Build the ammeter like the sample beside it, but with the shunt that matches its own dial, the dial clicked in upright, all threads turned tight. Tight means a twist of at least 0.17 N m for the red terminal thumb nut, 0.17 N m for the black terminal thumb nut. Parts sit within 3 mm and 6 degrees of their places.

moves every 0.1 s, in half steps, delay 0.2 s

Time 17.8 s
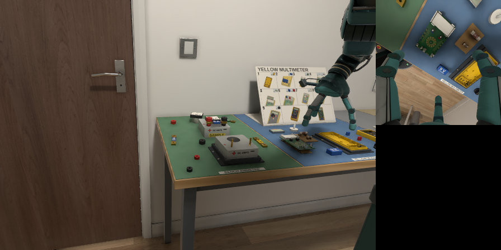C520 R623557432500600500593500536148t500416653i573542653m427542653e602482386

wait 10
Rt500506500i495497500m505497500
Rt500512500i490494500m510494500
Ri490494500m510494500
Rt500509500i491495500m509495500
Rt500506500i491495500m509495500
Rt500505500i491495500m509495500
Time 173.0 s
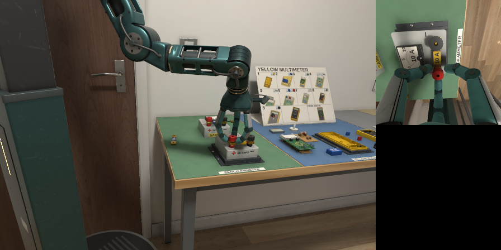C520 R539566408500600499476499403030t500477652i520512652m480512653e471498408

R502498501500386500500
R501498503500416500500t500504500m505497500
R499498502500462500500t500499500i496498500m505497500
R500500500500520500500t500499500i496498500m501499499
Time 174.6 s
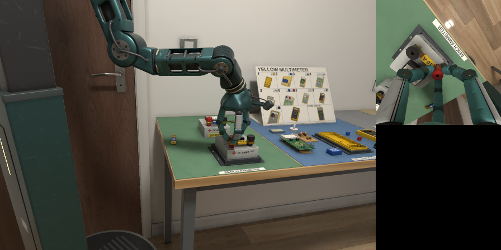C520 R539566408499600500409499458020t500480652i515509652m484509653e459504413

R500500500497436501500t500496500i502501499m497501500
R499502497499402502500t500498500
R501500498500390500500
R501500498501386498500i502501500m498501499
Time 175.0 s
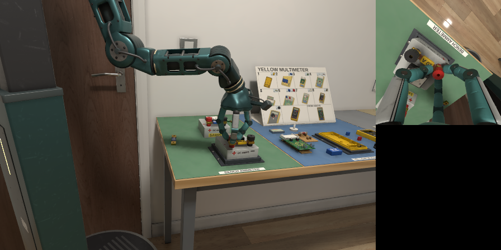C520 R539566409500600499415500447027t500477652i518510652m481511653e461503412

R501500498500386500500
R503500499500386500500
R502498501500388500500i501501501
R500498500500388500500t500505500i497498501m504498500
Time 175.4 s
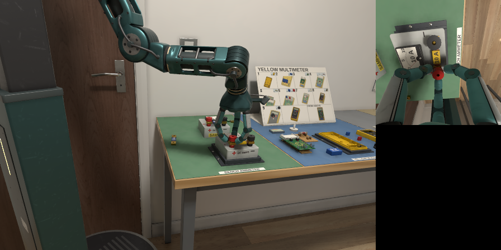C520 R539566409501600499471500404029t500477652i519511652m480512653e470498408

R500500500499386502500
R501498503501408503500t500505500i495497500
R501498503502452501500t500499500i495497500m505497500
R500500500500506500500t500499500i497498500
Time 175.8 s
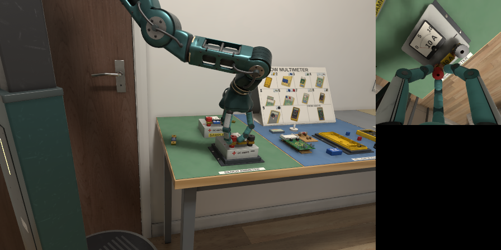C520 R539566409501600500559500419024t500480653i518510653m482510653e490485406

R499500497498562499500t500504498i496497497m505497497
R498500499500600500500t500509497i491495495m509495495
R497500501500612500500t500513494i487492492m513493492
R499500502500614500500t500512495i486492492
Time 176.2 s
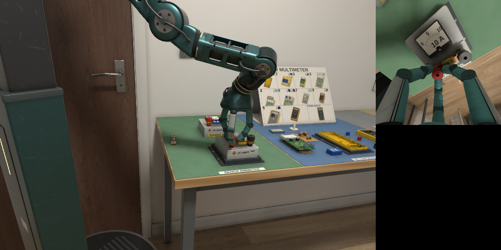C520 R539566408500600500553500415021t500479653i515509653m484509653e487487406

R499498502501614498500
R500498500501614498500
R500498500501614498500
R499498502500612500500t500506498i493496497m507496497
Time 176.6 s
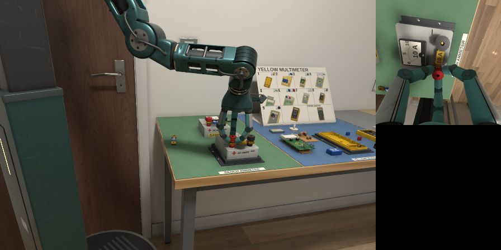C520 R539566408500600499473499404019t500481652i515508652m485509652e471498408

R499498502498610499500t500501500i499500500m501500500
R502498501499592497500t500499500i501500500m499500500
R502498501499550497500t500499500i501501500m499501500
R502500501500500500500t500498499i502501499m499501499
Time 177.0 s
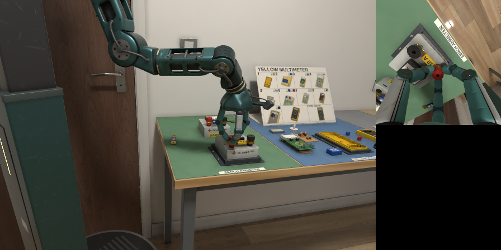C520 R539566408499600499411499454020t500481653i515509652m484509652e459504413

R500502500500446500500t500497499i502501499m498501499
R498502499500408500500i502501499
R500500500500392500500i502501500m498501500
R500498500500388500500i502501500
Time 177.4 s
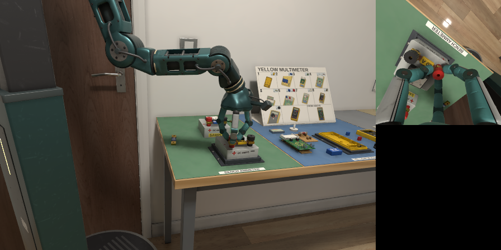C520 R539566409500600499409500459024t500479652i517510652m483510652e458504413

R501498498502386501500t500499501i502501501m499501501
R502500501502386501500
R502500501500386500500m499501501
R500500500500386500500t500503500i497498500m503498500
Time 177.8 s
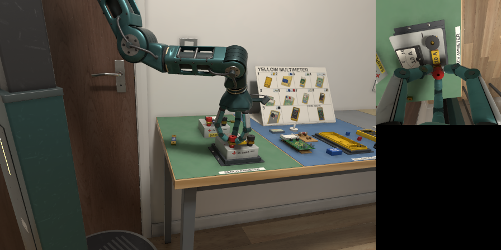C520 R539566408501600500467500406028t500477652i519511652m481511652e469499408

R501498498499386502500t500505500i495497500m504497500
R502498501499402502500t500505500m505497500
R501498503500442500500t500505500i495497500m505497500
Rt500500499i499499500m505497500
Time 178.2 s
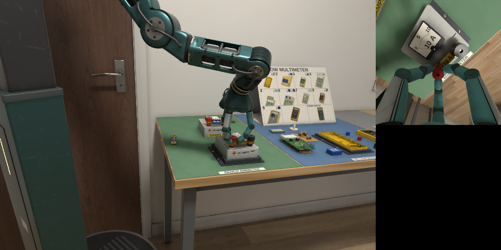C520 R539566408501600500548500412025t500479653i518510653m482510653e486488406

Rt500504498i495497497m505497497
Rt500508496i490494494m510494494
R500500500500514500500t500512495i485491491m514492491
R500500500500556500500t500509497i488493494m511494494
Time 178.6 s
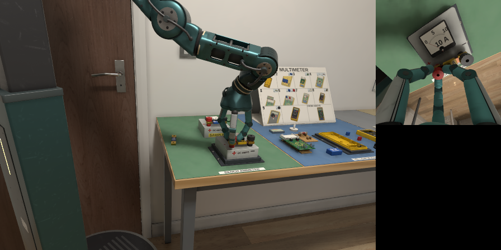C520 R539566409501600500569500428020t500480652i516509653m485509653e490484407

R500500500500594500500t500507497i490494495m509495495
R500500500500610500500m510494495
R500500500500614500500t500509496i489494494m511493494
R500500500501614498500t500510496i487493494m513493493
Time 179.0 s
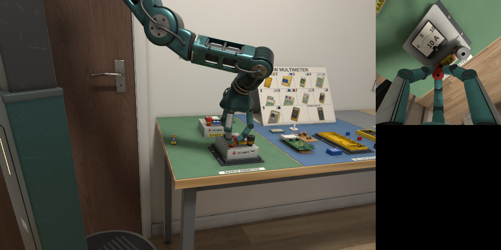C520 R539566409500600500538500408019t500481652i515509652m485509652e484490406

R500500500501612498500i486492493m514492492
R500498500500612500500
R500500500500612500500t500507497i491495495m509495495
R499500502501612498500t500502499i498499499m502499499
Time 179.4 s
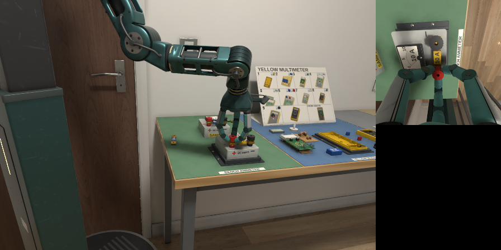C520 R539566409500600500449500414019t500482652i515509652m485509652e465501410

R500498500499600497500t500499500i501500500m499500500
R502498501499560497500t500499500i501501500m499501500
R502500501500510500500t500498500i502501500m498501500
R499500502499454502500t500497500i502501500
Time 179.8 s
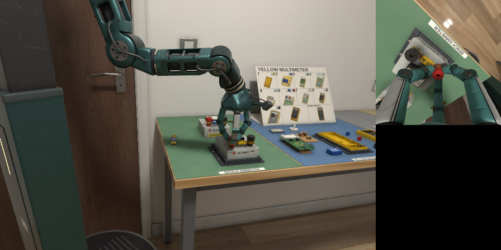C520 R539566408500600500406500467021t500481652i516509653m484509653e457504413

R498502499499414502500i503501500m497501500
R500500500500394500500
R500500500502388501500t500499500
R503500499502386501500t500499500
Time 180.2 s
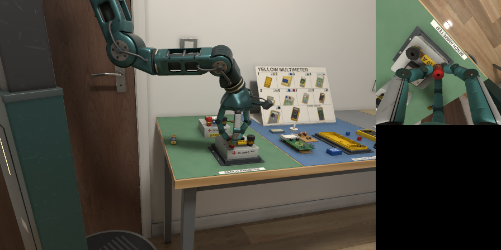C520 R539566409500600499416499446026t500478652i518511653m482510653e460503412

R503500499502386501500
R500500500500386500500
R500498500500386500500t500503500i497498500m503498500
R500498500500388500500t500505500i495497500m505497500
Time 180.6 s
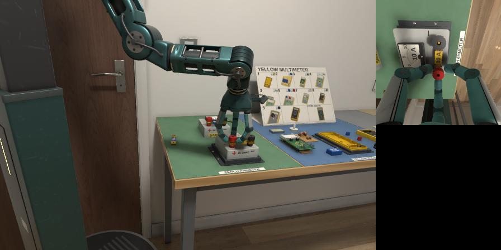C520 R539566409500600500483500401029t500477653i520511653m480512653e473497407

R502498501502396501500t500505500
R501500503502432501500t500505500i495497500m505497500
R499498502499482502500t500501499i498499499m501499499
R498500499498542499500t500505497i493496496m507496496
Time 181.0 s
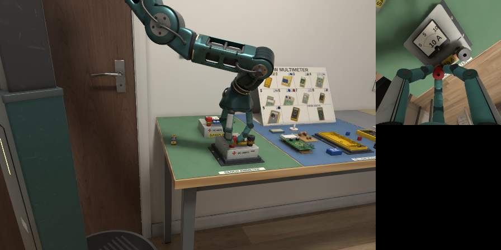C520 R539566408501600500560500420022t500480653i517510653m483510653e488486406

R498500499500588500500t500508496i488493494m513493493
R498500499500610500500t500512495i485492492m516491491
R500500500500614500500m515491492
R500498500501614498500
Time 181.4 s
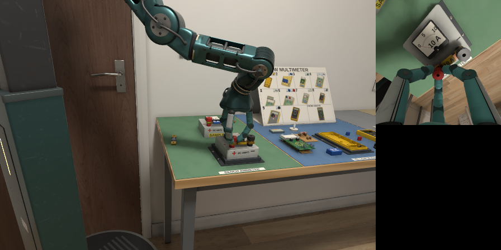C520 R539566408500600500533500406020t500481652i515509653m484509652e481492406

R499498502501614498500i487493493
R499498502501614498500
R499498502501614498500t500508497i490494495m511493495
R499498502501610498500t500503499i496498498m504498498
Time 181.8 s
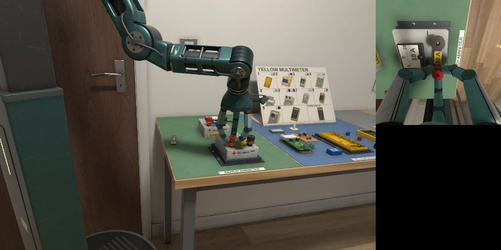C520 R539566408500600499462499408019t500482652i515509652m484509652e469499408

R499498502500604500500t500499500i501500500m499500500
R502498501498568499500t500499500
R502498501499522497500t500498500i501501500m499501500
R500500500500466500500t500497500i502501500m498501500
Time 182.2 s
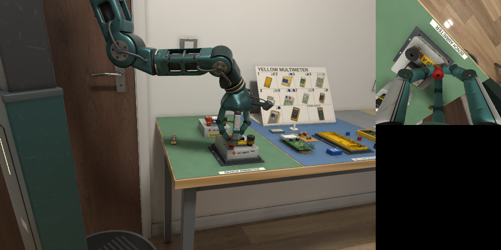C520 R539566408500600500407500464021t500481653i516509653m484510653e458504413

R498502499499420502500i503502499m497502499
R500502500500396500500
R500500500502388501500t500499500i503502500
R502498501500386500500t500499500i502501500
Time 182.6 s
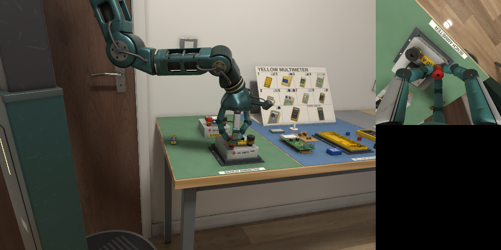C520 R539566408500600499414499449026t500478653i518510653m481511653e459503412

R503500499500386500500
R501500498500386500500
R501498498502388501500t500502500i499499500m501500500
R502500501499388502500t500505500i496498500m504498500
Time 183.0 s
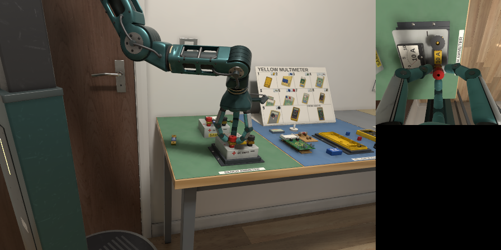C520 R539566409501600499480499402030t500477653i520512652m480512652e472498408

R501500503499390502500t500505500
R499498502502424501500t500505500i496498500
Rt500500499i496498500m504498500
R500500500500532500500i496498500m504498500
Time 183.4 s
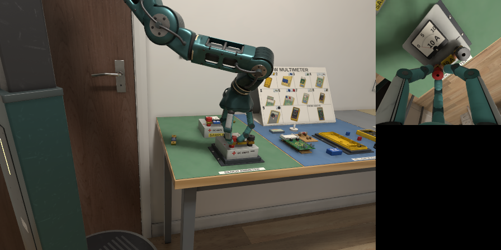C520 R539566409500600500564500423024t500480653i518510652m482510652e490484406

R501500498498582499500i498499500m499500500
R498500499500608500500t500507498i496498498m504498498
R497500501500612500500t500512496i492495495m509495495
R499500502500612500500t500514495i488492493m513492493
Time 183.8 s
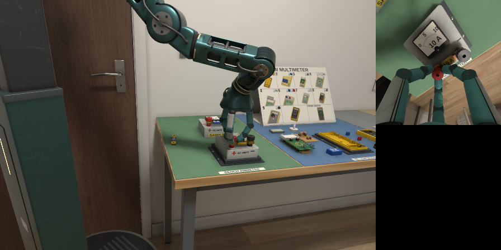C520 R539566408501600500545500411022t500479652i515509653m484510653e485488406

R499500502501614498500i487492492m513492493
R500500500501614498500
R500498500501614498500t500509496i489493494m511493494
R499498502500610500500t500504498i496497498m504497498
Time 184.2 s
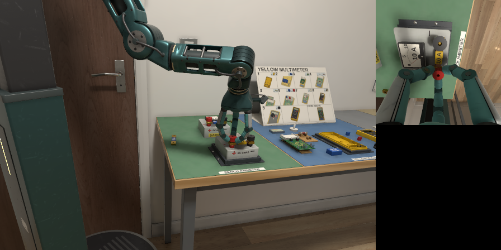C520 R539566409500600499465499406019t500482652i515509652m484509652e470499408

R499498502500608500500t500500499i501500500m499500500
R501498503499576497500t500499500i501501500m499501500
R501498503499534497500t500499500i501501500m498501500
Rt500498500i501501500m498501500
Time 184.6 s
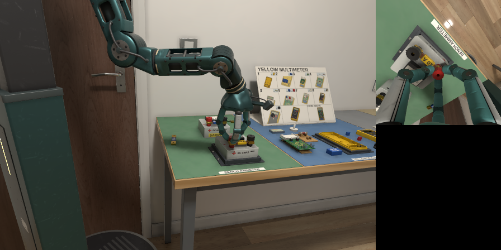C520 R539566408499600500408499461020t500481652i516509652m484509652e458504413

Rt500496500i502501500m497502500
R500502500t500497500i502501499m498501500
hold
R500500500500486500500t500499500i502501500
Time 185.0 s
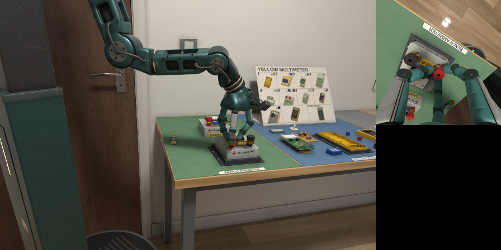C520 R539565409501600500403500476025t500479652i518510653m481511652e457504414

R498500499500448500500t500499500
R498500499499412502500m499500500
R501500498500392500500
R503500499500386500500
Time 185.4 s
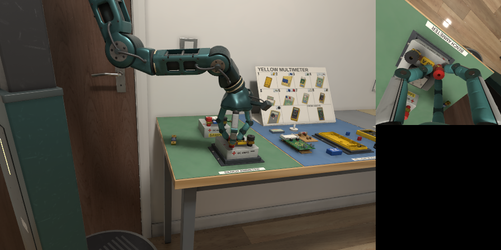C520 R539566409500600499412500452029t500477652i520512652m480511652e460503412

R503500499500386500500
R502500501502388501500
R500500500502388501500
R501498498500386500500t500503500i497498500m502499500
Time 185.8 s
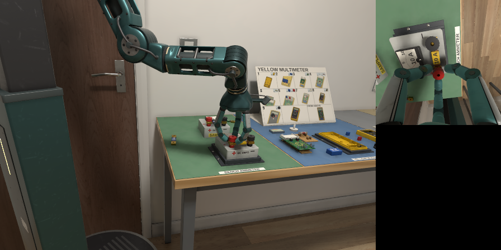C520 R539566409501600499475499403030t500477652i520512652m480512652e473497407

R500498500500386500500t500504500i496498500m504498500
R501498503500398500500t500504500i496497500
R499498502499438502500t500504500i496497500m504498500
R500500500499488502500t500499500i496497500m504498500
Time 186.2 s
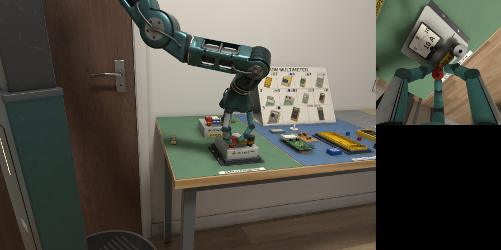C520 R539566408501600500555500416025t500479652i518510653m482511652e488486406

R501500498500548500500t500501500i499500500m501500500
R498500499500592500500t500509496i490494494m511494494
R497500501500610500500t500518492i481489488m520488488
R499500502501614498500t500522488i474485482m526485482
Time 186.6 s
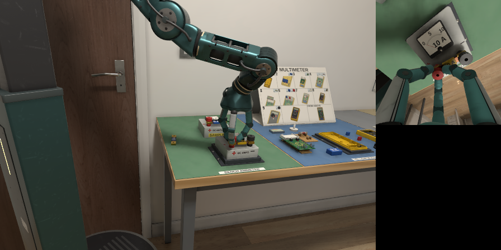C520 R539566409500600500557500418022t500479653i515509653m483510653e488486406

R500498500501614498500
R500498500501614498500t500520489i476486483
R500498500500614500500m524486484
R499498502500612500500t500514493i482490489m518490490
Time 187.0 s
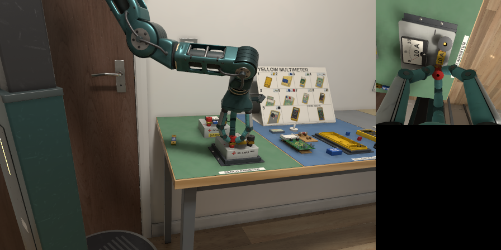C520 R539566408500600500479500402017t500482652i514508652m485509652e472497407

R499498502501610498500t500504498i495497497m505497497
R499498502499600497500t500499500i501500500m499500500
R501498503499564497500t500499500
R501498503500518500500t500498500i501501500m499501500
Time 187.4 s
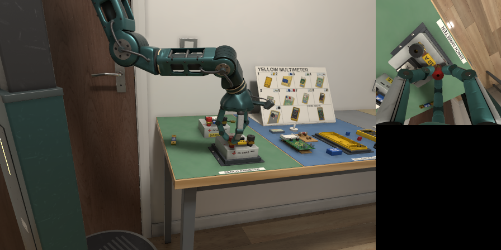C520 R539566408500600500410500457019t500482652i515509652m484509652e458504413

R500500500500460500500t500498500i501501500m498501500
R498502499499416502500t500497500i501501500m498501500
R500500500500394500500t500499500i501501499
R500500500500388500500
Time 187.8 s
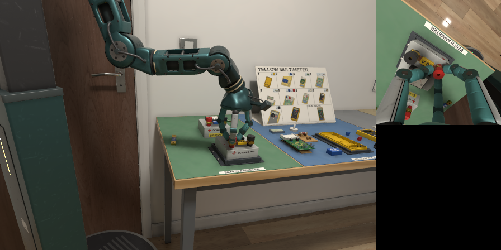C520 R539566409500600499411500455024t500479652i517510653m482510652e459503412

R503500499500386500500t500499500i502501500m499501500
R503500499500386500500
R501498498502388501500m499501500
R500498500502388501500t500501500i499499500m501499500
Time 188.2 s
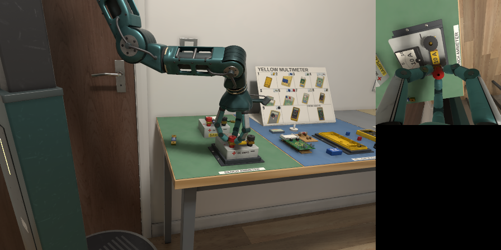C520 R539566409501600499472499404027t500478652i519511652m481511652e472497407

R500500500500388500500t500504500i496498500m504498500
R499500502499392502500
R501498503499428502500t500504500i496498500m504498500
R501498503500470500500t500499500i501500500m504498500
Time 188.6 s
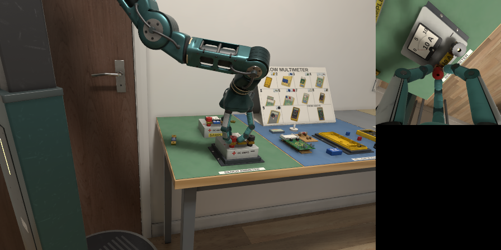C520 R539566408501600500542500409026t500479652i518511652m481511652e484489406

Rt500503499i496498498m505497498
R498500499500506500500t500511495i486492492m515491491
R500500500500544500500t500515493i481489489m519489488
R500500500500586500500
